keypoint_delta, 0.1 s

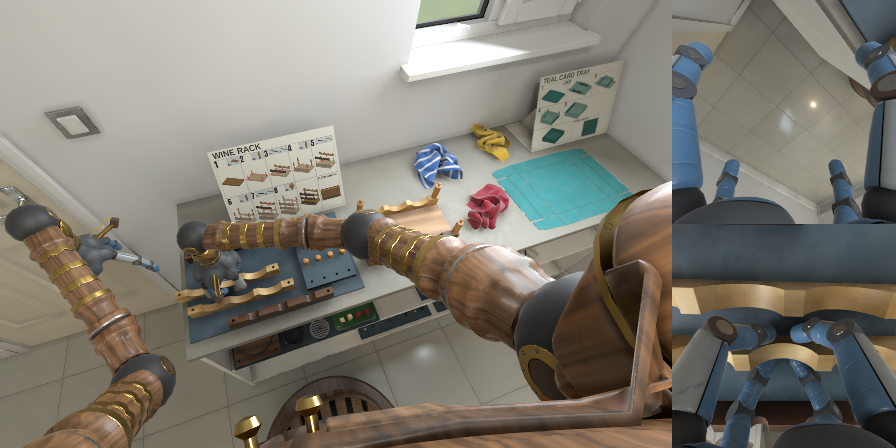R -338 914 382, 0 100 0, -90 0 44, 33, tips 0 -27 178, 25 -1 178, -1 25 178, -25 1 178. L -637 817 357, 0 100 0, 95 0 30, 195, tips 0 110 179, 110 0 179, 0 -110 179, -110 0 179. Base. Head -18 56. Camera 941, 0 83 55, 100 0 0

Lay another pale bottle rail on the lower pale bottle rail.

R500485500487500507515500493t500505497i493502497m502494497r506498497 L500500500 B500500500
